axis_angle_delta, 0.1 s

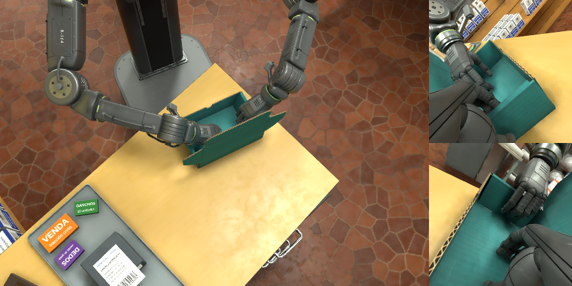R 525 -37 14, -6 2 -100, 24 97 0, 39, tips 13 17 104, 17 68 105, 3 69 104, -11 70 102, -23 72 91. L 518 101 28, 0 -3 -100, -6 100 -3, 22, tips 12 -22 104, 18 -56 104, 3 -58 104, -10 -59 101, -23 -58 92. Base. Camera 940 -221 1184, -31 16 -94, 42 91 1

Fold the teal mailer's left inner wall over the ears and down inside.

right position: -0.1 -0.2 -1.0; rotation: -0.60 0.80 0.06 0.7; gripper: 4.6; thumb: 0.0 -0.7 0.1; index: 0.0 0.1 0.1; middle: 0.0 0.0 0.1; ring: 0.0 0.0 0.0; little: 0.0 -0.1 0.0
left position: 0.1 0.2 0.0; rotation: -1.00 -0.05 0.00 7.4; gripper: 0.6; thumb: 0.2 -1.8 -0.5; index: 0.0 0.8 -0.1; middle: 0.0 0.3 0.0; ring: 0.0 0.1 0.1; little: 0.0 0.2 0.0
base: 0.0 0.0 0.0
